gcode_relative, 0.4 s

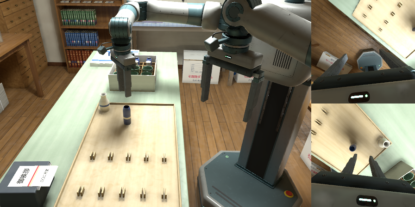R 569 -382 130, 0 0 -100, -19 -98 0, 48. L 550 67 257, 0 0 -100, 0 -100 0, 128. Base. Camera 1094 366 632, -58 -62 -53, -73 68 0

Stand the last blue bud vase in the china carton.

T1 G91 G1 X17.6 Y28.2 Z-11.3
